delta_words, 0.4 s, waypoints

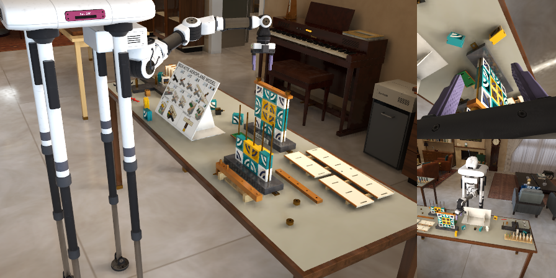R 277 596 2108, 0 98 -19, 98 4 20, 73. Base. Camera 883, 1 43 90, 100 -2 0

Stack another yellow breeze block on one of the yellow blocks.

R right 9 down 167 away 15 tipnear 1 ccw 26 tipright 3
